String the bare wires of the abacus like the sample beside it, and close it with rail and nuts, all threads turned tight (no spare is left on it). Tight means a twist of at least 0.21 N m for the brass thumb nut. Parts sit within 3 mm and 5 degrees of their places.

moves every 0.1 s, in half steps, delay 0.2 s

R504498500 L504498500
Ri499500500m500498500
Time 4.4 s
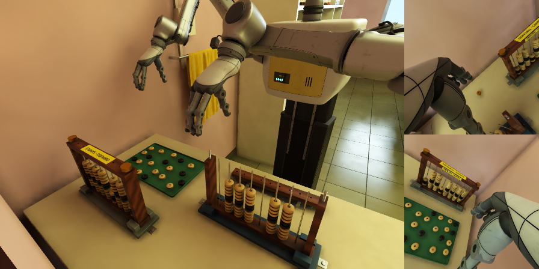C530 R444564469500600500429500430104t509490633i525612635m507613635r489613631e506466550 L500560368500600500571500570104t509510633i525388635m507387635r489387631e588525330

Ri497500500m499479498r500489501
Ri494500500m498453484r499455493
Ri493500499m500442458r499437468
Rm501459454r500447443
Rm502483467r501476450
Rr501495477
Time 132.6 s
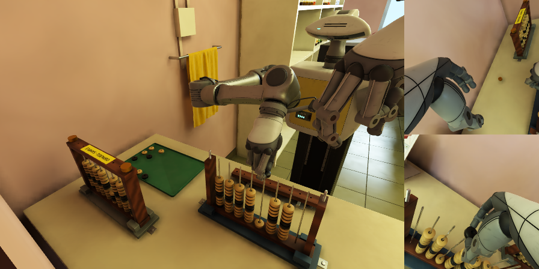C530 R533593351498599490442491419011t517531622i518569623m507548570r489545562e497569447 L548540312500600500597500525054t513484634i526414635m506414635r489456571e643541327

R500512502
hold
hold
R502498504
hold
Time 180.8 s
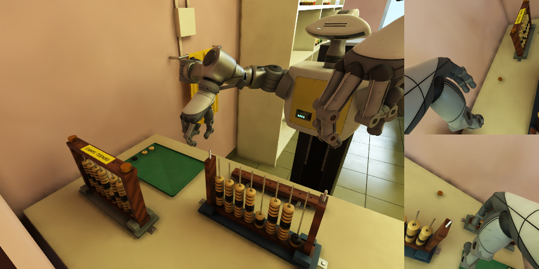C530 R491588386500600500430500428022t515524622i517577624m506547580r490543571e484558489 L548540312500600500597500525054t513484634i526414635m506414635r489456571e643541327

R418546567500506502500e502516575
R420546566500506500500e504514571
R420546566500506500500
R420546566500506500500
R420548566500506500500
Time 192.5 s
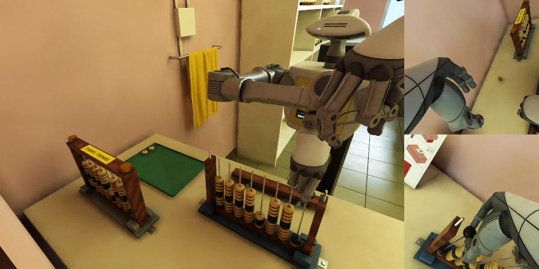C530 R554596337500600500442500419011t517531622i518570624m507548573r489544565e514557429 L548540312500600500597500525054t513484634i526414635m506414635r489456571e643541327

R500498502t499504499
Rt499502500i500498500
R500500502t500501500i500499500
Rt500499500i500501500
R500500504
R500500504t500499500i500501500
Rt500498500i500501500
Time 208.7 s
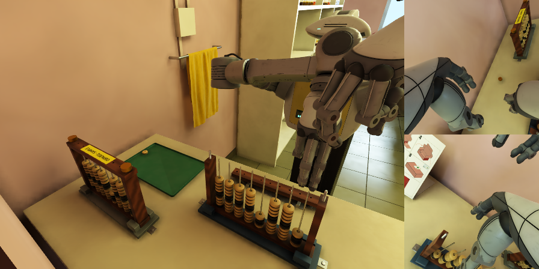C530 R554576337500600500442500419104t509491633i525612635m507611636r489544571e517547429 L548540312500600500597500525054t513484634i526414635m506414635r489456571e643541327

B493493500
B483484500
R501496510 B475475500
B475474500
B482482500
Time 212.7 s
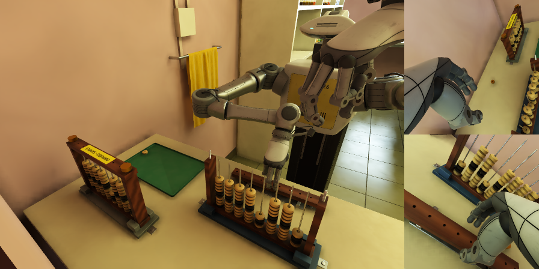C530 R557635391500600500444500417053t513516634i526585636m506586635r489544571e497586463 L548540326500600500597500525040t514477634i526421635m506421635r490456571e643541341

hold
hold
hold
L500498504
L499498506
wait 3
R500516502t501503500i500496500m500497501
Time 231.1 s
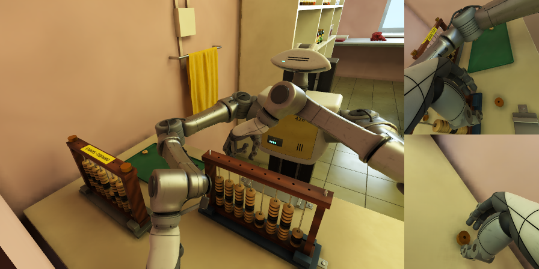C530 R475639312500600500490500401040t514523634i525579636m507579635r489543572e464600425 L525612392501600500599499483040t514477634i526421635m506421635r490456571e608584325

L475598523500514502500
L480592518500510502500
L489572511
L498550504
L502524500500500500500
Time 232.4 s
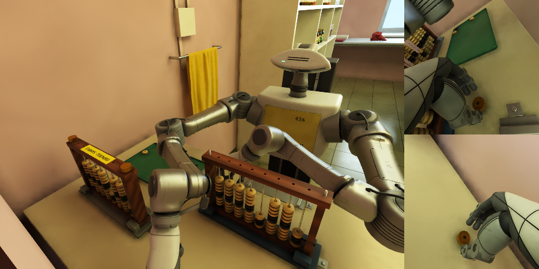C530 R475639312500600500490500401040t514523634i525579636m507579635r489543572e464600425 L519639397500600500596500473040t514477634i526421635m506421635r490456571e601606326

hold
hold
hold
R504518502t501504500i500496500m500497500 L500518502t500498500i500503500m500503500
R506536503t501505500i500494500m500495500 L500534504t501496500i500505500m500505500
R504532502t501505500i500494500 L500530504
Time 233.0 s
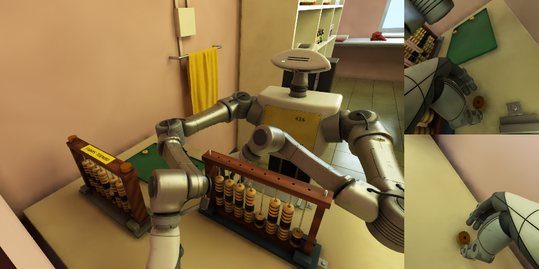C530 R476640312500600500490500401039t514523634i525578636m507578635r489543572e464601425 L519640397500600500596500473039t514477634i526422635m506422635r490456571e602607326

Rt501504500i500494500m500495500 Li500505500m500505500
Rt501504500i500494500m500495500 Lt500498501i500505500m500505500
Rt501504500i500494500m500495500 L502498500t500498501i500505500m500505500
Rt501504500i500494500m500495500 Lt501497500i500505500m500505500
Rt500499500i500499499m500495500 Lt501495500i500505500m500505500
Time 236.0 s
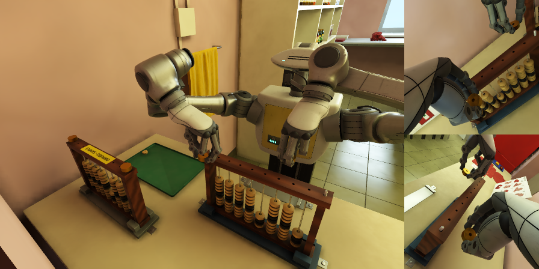C530 R496583365500600499589500454021t515530634i526567636m507568635r489546560e454577446 L551584355500600500562500578021t515470634i525433636m506432635r489454560e638557328

R516484542502478500500 L538478414498466500500t500489497e545484515
R508496523502466498500 L530484433498474500500t500489497e529490511
R503498510502450498500 L519488452498478500500t500489497e511494505
R502500500502438500500 L509494475498468500500t500489497e489476511
R502500500502432500500e533488441 L503498492498450500500t500489497e471448523
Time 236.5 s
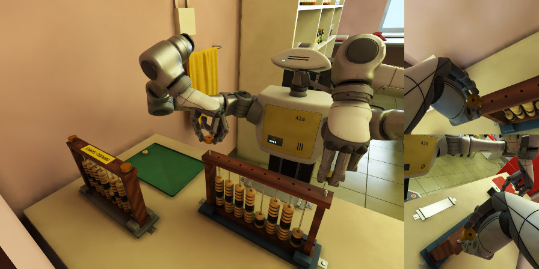C530 R500578376500600499598500482021t515530634i526567636m507568635r489546560e454575447 L560579334500600501538500593021t515470634i525433636m506432635r489454560e652553332

R502498502502428500500e533468453 L500498504498434498500t500489498e457422540
R502496504500432500500e535430478 L499496506498422498500t500489498e448408555
R502498502500456500500e525438493 L500496504498416500500t500489497e440402566
L502496502498414500500t500488497e435404575
R500498502 L500496502498416500500t500489497e429410583
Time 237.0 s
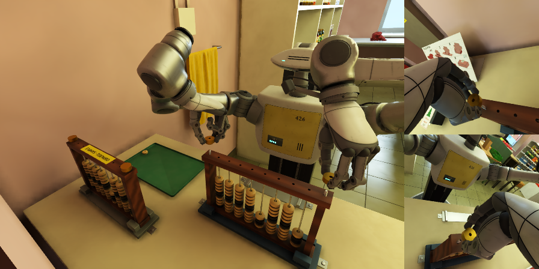C530 R500578376501600500592499539021t515530634i526567636m507568635r489546560e461569436 L560579331500600501485499599021t515470634i525433636m506432635r489454560e646538340

L500496502498422500500t500489497e426422584
L500496502498450500500t500489497
L502496502500480500500t500489497e474484521
Lt499489497
Lt499489497
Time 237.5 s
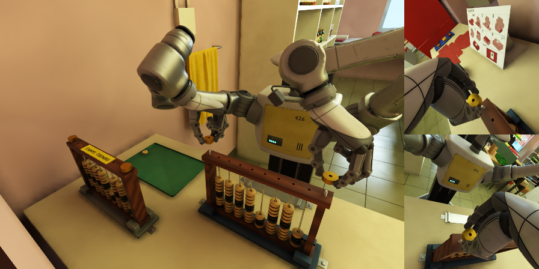C530 R499578376501600500591499542021t515530634i526567636m507568635r489546560e463565437 L560578331500600500432500573021t515470634i525433636m506432635r489454560e632518358

Lt499489497
Lt499489497
L502498504t499489497
R502500504 L502500504t499489497
Lt499489497
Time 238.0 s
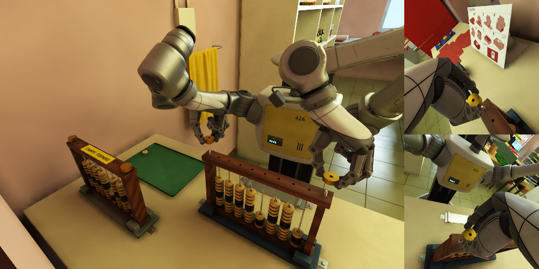C530 R500578376500600500591499541021t515530634i526567636m507568635r489546560e463565437 L560578331500600500432500573021t515470634i525433636m506432635r489454560e631518359

R500498502 Lt499489497
Lt499489497
Lt499489497
R504504502 L502504502t499489497
R504516502 L504514502t499489498e492498503
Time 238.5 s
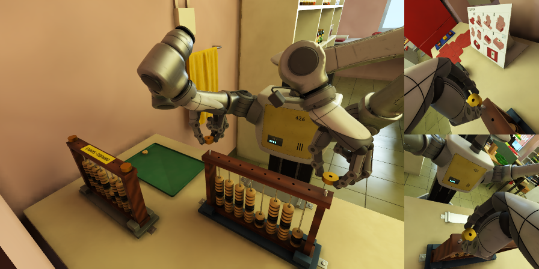C530 R500579376500600500591499541021t515530634i526567636m507568635r489546560e462565437 L560579332500600500432500573021t515470634i525433636m506432635r489454560e631518359

R502522500 L504522502t499489498e491494507
R500520500 L502520502t499489497e489494509
R500514502 L502514502t499489497e489496505
R502510502 L504510502t499489497
R502508502 L502508502t499489497
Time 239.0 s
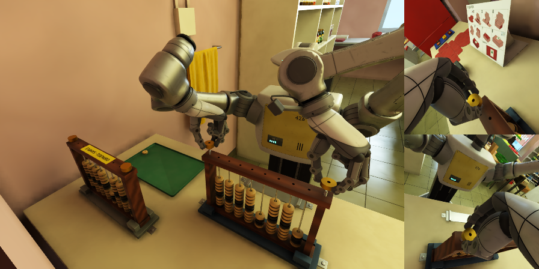C530 R500583376500600500591499541021t515530634i526567636m507568635r489546560e461567437 L561583332500600500432500573021t515470634i525433636m506432635r489454560e630516361

R502508502 L502510500t499489497
R502510502 L502510500t499489497
R502510502 L502510502t498489497
R502508502 L502508502t498489497
R502504502 L502506502t498489497
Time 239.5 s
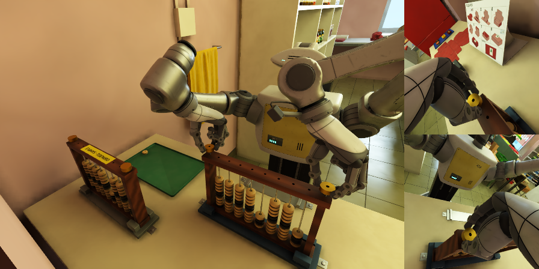C530 R500586376500600500591499541021t515530634i526567636m507568635r489546560e460569438 L561586332500600500432500573021t515470634i525433636m506432635r489454560e630516360

R502502500 Lt498489497
Lt498489497
Lt498489497
Lt498489497
Lt498489497
R502498502500510500500t502516496i498489497m499494498 L502498502500510500500t499485496i499508497m500507497
R500498502500530500500t502517495i498489496 L502498502500528500500t499484496m500508497
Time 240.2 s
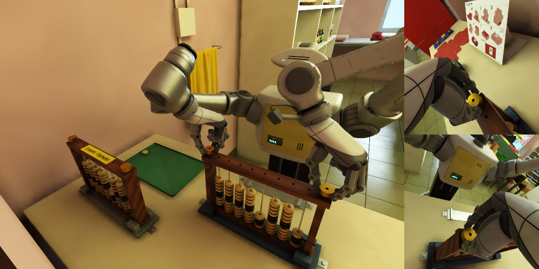C530 R500587376500600500591499541021t515531634i526567636m507568635r489546560e460570438 L561587332500600500432500573021t515470634i525433636m506432635r489454560e630517360

R500498502500554502500t502518495m500493497e478494550 L502498502500554500500t499483496
R502498502500578502500t502517495 L502498502500578500500t498484495
R502498502498596500500e470480593 L502498502500596502500t498484495
R500498502498610500500 L502498502500608502500t498484495e605548463
R500498502498616500500 L502498502502614502500t498484496
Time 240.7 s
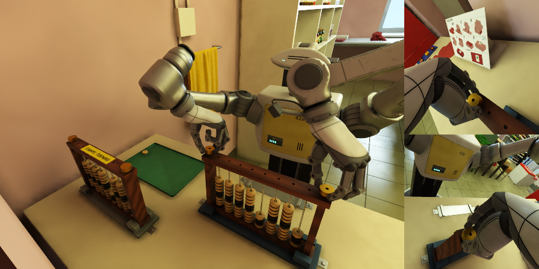C530 R500587376500600501600500508021t515531634i526567636m507568635r489546560e456569447 L561587332501600500461500592021t515469634i526433635m506432635r489454560e639519357

R500498502498618500500 L502498502502616502500t498484496
R500498502498618500500 L502498502502618502500t498485496e597568474
R500498504498618500500 L502498502500618502500t498485495i499509497
R500498504498616500500 L502498502500616502500t498485495
R500498502498614502500 L502498502502612502500t498485495
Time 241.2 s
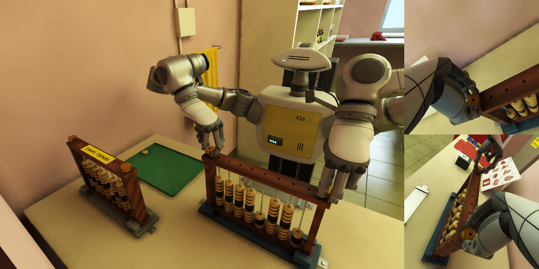C530 R500587376500600502561501421021t515531634i526568636m507568635r489546560e453560472 L561587332501600500556499583020t515469634i526433635m506432635r489454560e665534349

R500498502498614502500 L500498502504612500500t498485496m500509496
R500498502498614502500e533448459 L500498502504614500500t498485496e479530470
R500498502500616502500 L500498502502616500500t498485496
R500498504500616502500 L500498502502618500500t498485496
R498498502500616502500 L500498502504618500500t498485496e413528450
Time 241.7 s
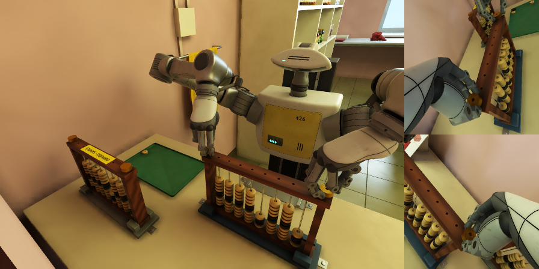C530 R500587376501600500464501407020t515531634i526568636m507568635r489546560e458548474 L561587332501600499600499497020t515469634i527433635m507432635r489454560e671545343

R498498502500616502500e577428420 L500498504504618498500t498485496
R500498502502618502500e610402434 L500498504502618498500t498485496
R500498504502618502500t503518495m499495499e641388445 L500498504502618498500t498485496
R500496504502596502500e629410458 L500498502502596498500t498485496
R500496504500552502500 L500496502502554496500t498485496
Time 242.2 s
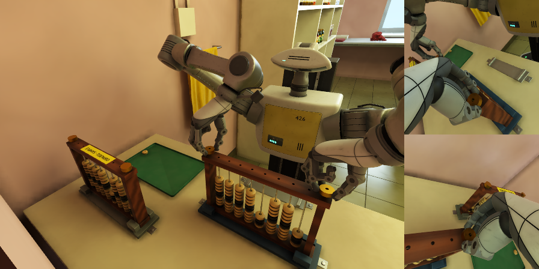C530 R500588376501600500400501493020t515530634i526566635m507567634r489546560e484524453 L561587332499600499539500408020t515469634i527433635m507432635r489454560e645552331

R500496504500516502500 L500498504500518496500t498486496
Lt498486496
Lt498485496
Rt501510498i499495499m500497499 Lt499492498i499505499m500505498
R498498504t500501500i500499500m500499500 L500498502500498498500t500499500i500501500m500501500
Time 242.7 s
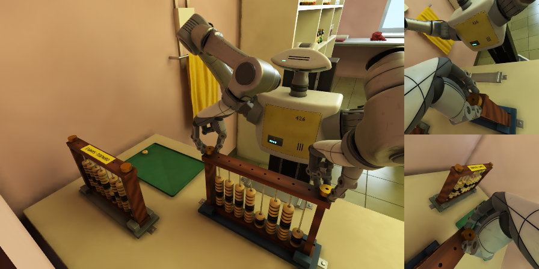C530 R500587376500600500404500527020t515530634i525567635m506567635r489546560e493518450 L561587332499600500505500400020t515469634i527433635m507432635r489454560e639554330

R498498504498494498500t500499500i500501500m500501500 L500498502500496500500t500501500i500499500m500499500
R500500504498490498500 L500498504500492500500
R500500504500482500500t500500499i500501500m500502500 L500500504500482500500t500501500i500499500m500499500
R500500502500470500500i500502500m500502500 L500500502500470500500i500499500
R500500502500450500500t499497500i500504500m500504500 L502500502498452500500t500503500i500496500m500497500
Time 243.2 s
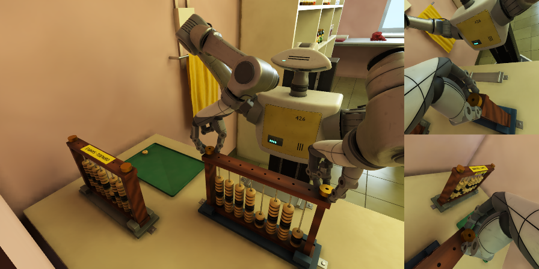C530 R499587376500600500403500523024t515528635i526568636m506568635r489546560e492518451 L560587332500600500510500400024t515471634i527431635m507430635r489454560e639554330

R500500504500428500500e450518549 L502498504498430500500e565486515
R502498504500410498500 L500496504500410500500t500502500i500497500
R502496504498396498500t500501500i500503500m500503500r500498505 L500496504500394502500m500499500r500501503
R500498504498386498500e418558584 L500498502500386502500i499499500m500499500r500501506e594476541
R498500504498382500500t500502500r500499506 L500498504498384502500r500501506
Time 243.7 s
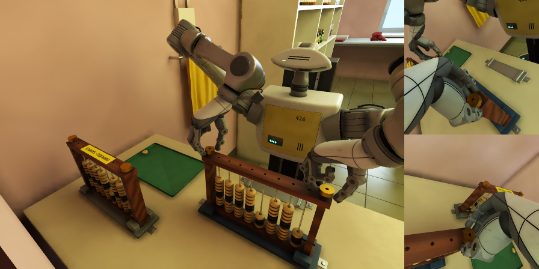C530 R500587376500600501406500466031t514525634i526572636m506572635r489546560e482522461 L560587332501600500563499422030t515473634i527427635m507427635r489454560e652551333

R500498504498384498500r500499506 L500496504498384502500r500501506
R498498504498384498500t500501500r500499506e443564562 L500496504498384502500r500501505e549466546
R498498502498384498500 L500498502498384504500r500501504
R498498502498382498500 L500498504498384502500
R498498500498384498500 L500498504498384502500e472454521
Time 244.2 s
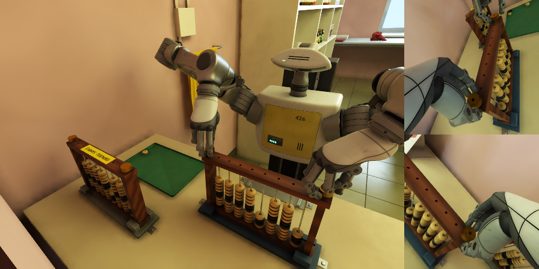C530 R499588376499600501481501402031t515527634i526574636m506574635r489544570e465537480 L560588332502600501599498513031t515473634i526426635m507426635r489456569e671544344

R498498500498384496500 L500498502498384502500
R500498500500384496500 L500498502496384500500e421434524
R502498500500382496500 L500498500496382498500
R502498502500382498500e495542397 L500496500498382498500e384430533
R502498502500382498500 L500496502498382498500
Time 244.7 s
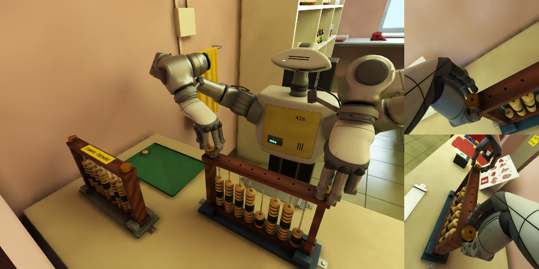C530 R499588376499600500574501433031t515527634i526575636m506574635r489544571e457550476 L560588332500600501540499592031t515473634i526426635m507426635r489456571e664532350

R504496502502382498500m501500500e519530379 L502496502496382498500
R504498500504382498500 L502498502498384498500
R504498500502404500500m501499500 L502498502498404498500e398476533
R504500500502446500500 L502498504498446496500
hold
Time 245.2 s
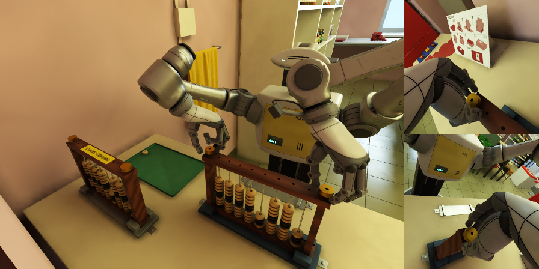C530 R499587376500600499596500528031t515527634i526574636m507575636r489544571e459558449 L560588332499600501443499582031t515473634i526426635m507426635r489456571e636518359

hold
hold
hold
hold
R502498500 L502498498
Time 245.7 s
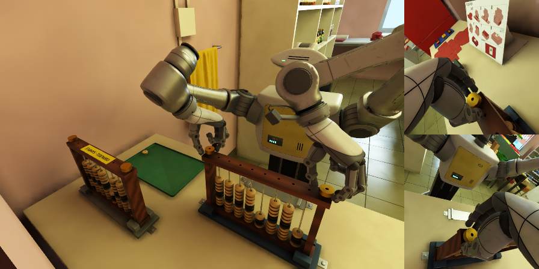C530 R499587376500600500591500541031t515527634i526574636m507574636r489544571e461560443 L560587332500600500431500573031t515473634i526426635m507426635r489456571e628516362

R504498500
hold
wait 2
Rt501504500i500496500m499496500 L502500500t501496500i500503500m500503500
R502500500500502500500t501505500i500494500m499494500 L502500500500502500500t501495500i500505500m500505500
R502500500500504500500t501505500i500494500 L502500502500504500500t501495500m500505500
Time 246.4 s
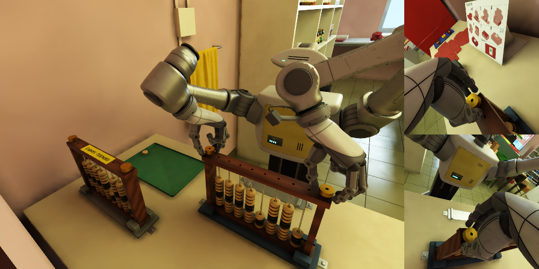C530 R499588376500600500591500541031t515527634i526574636m507574636r489544571e462560442 L560587332501600500431500573031t515473634i526426635m507426635r489456571e628516361

R502498500500506500500t501504500i500494500m500499500 L502498502500506500500t500500499i500505500m500505500
R500498502500508500500t500503499i500497499m500497499 L502498500500508500500t500501500i500505500m500501500
R500500502500512500500t501509497i499495498m500494497r500500498 L502500500500512502500i500505500
R502500500500524500500t501512497i499494498m500492497r500500497e494492519 L502500502500524502500t500498500i499501500m500502499
R502498500500540500500t501512497i499493498m500491497r500500497 L502498502500540500500t501491498i499502499m500505498r500500499
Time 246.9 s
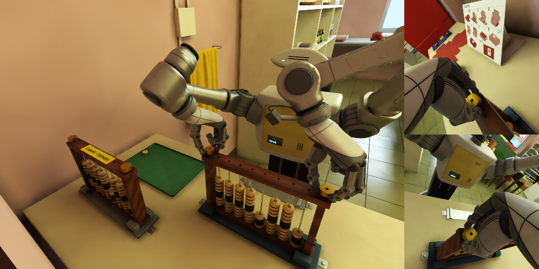C530 R499588376500600500593500537022t515532634i526569636m507571636r489544571e461560444 L560588331501600500435500576024t515472634i526434636m507431636r489456571e630516361

R502496500500562500500t501514496i499492498m500491497r500500497 L502498502500562500500t501485496i498506498m500508497r500500497
R502498500498584500500t501515495i498492497m499490496r500500497e479484578 L502500502500582500500t502482495i499509497m499509497
R502498500498600502500t501515495r500500497 L502498502502600502500t501483495r500500497
R500498500498612502500t501515495r500501497e490466606 L504498500502610502500t501482495i499509497r500500497e611554462
R500498498498616500500t501514496r500501497 L504498500502616502500t501483496m500509497r500500497
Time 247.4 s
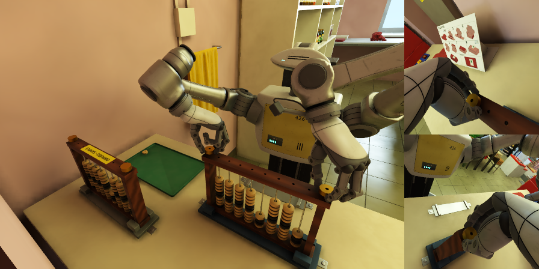C530 R499588376500600501600500496020t516533634i526568635m507570636r489544567e458557455 L560588331501600500472500596021t515470634i525434636m507432635r489456568e641520357

R500496498498618500500t501514496r500501497 L504498500500616502500t501482495r500499497
R498498498498616500500t501514496r500501497e522450575 L502498498500616502500t501483495r500499497e587566475
R498498498496616502500t501515496 L502498498502614502500t501483495r500499497
R498496498496614502500t501515496m500491497r500501499 L502498498502612502500t501483495r500499497
R498496498498612502500t501515496r500501499 L502498496502612502500t501483495i498510497m500509496
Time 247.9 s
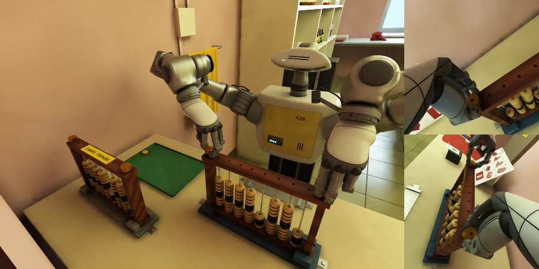C530 R500588376500600502541502409020t516533634i526568635m506570635r489545561e460544481 L560588332501600499574499568021t515469634i526433636m507432636r489455563e670537348

R496498498498614502500t501516495e539448474 L502498496502612500500t501483495r500499498
R496498498498616502500t501516495i499493498 L502498496502614500500t501483495
R498496500498616502500t501516495m500492497e562436434 L500498498504616500500t501484496e442528457
R496496500500618502500t501517495 L500498498504616500500t500485496i497512496
R498496500502618504500t501517495e584436413 L500498500502616500500t500485496
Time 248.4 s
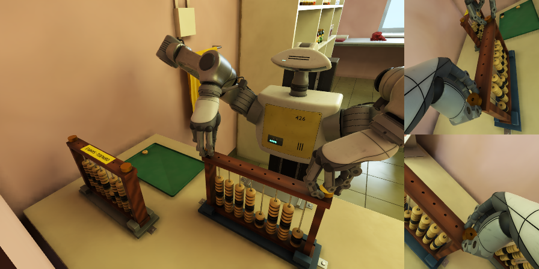C530 R500588376501600501454501411020t515532634i526567635m507569635r489546560e468533477 L561588332501600499599499485020t515468634i527432636m507432636r489454560e670545342

R498496500502618504500t501517495 L500498500502616498500t500485496
R498496502502618504500t501518495i499495499e590456409 L500498500502618498500t500486496i498513496e381522465
R498496502502612502500t501518495 L500498500502612498500t500486496
R500496502502576502500t501517495m499493497 L500498500500576498500t500486496
Rt501518494 L500498500500532496500t500486496
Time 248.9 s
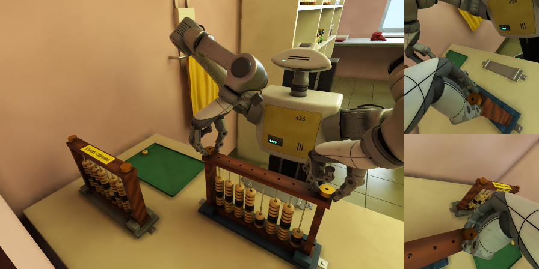C530 R500588375501600500400501503020t515531634i526566635m507568635r489546560e491518453 L561588332499600500529500404020t516468634i526431636m507432636r489454560e643553330

Rt501518494 Lt500487496i498514496
R500496502500502502500t501517495 Lt500486496
Rt501517495 Lt500486496
Rt501517495 Lt500486496
Rt501514496i499496498m500494497 Lt500489497i497511497m500508498
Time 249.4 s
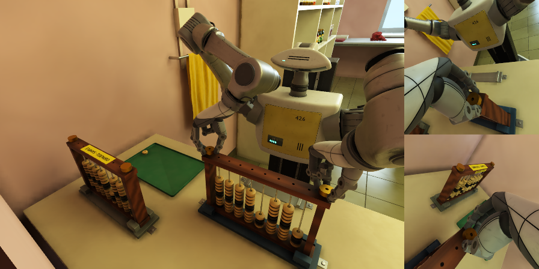C530 R500588375500600500404500527020t515532634i526566635m506569635r489546560e495517450 L560588331500600500506500400020t516468634i527431636m507432636r489454560e638554330

R500496502500498500500t500505499i500498499m500498499 Lt500496499i499504499m500503499
R500496502500496500500t500499500i500501500m500501500 L502498500500496500500t500501500i501500500m500499500
R500496502500494500500 L502498500500492500500i501500500
R500496504500488500500i500501500m500501500 L502498502500488498500t500501500i500499500
R500498504500476500500t500500499i500501500m500501500 L500498502500478498500t500501500m500500499e513492506
R500498504500462500500t500498500i500503500m500503500 L500498504500462498500t500503500i499498499m500498499
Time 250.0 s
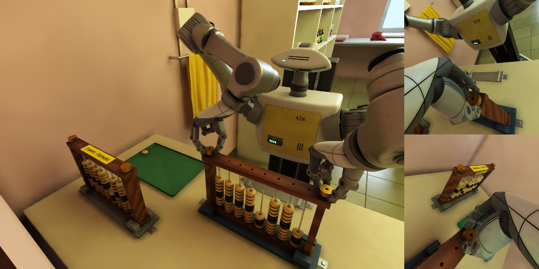C530 R500588375500600500403500524023t515529634i526568635m506570635r489546560e494517450 L561588331500600500509500400023t515469634i528429637m507429636r489454560e639554330

R502498504500440500500t500497500i500504500m500503500 L500498504500438500500t499504500i499495499m500496499r500501503
R502498504500420500500i500503500m500503500e444522556 L502498504500418500500i499495499r500502506e574486518
R500500504498402500500t500499500i500502500r500499502 L502496504500400500500t500501500i499498500m500498500r500503507
R499500506498390500500t500501500i500502500r500499505 L501496506500390500500r500502507
R499500506498384498500r500499506e416560583 L499496506500384502500i500502500m500501500r500500505e590474544
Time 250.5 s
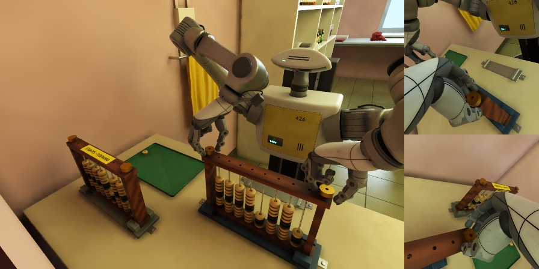C530 R500588375500600501403500475030t515526634i526572635m506574635r489546560e486520459 L561588331501600500555499417032t515473634i526424636m507425635r489455564e650551332

R500500504498382498500r500499506 L500498504500382502500
R500498504498384498500r500499505 L500496504500384502500r500500502
R498498504498388498500i499501500r500499505 L500498504500388502500e536466542
R498498502498388498500r500499503 L498498504498388502500
R498498502498386498500e467548508 L499498506498384502500
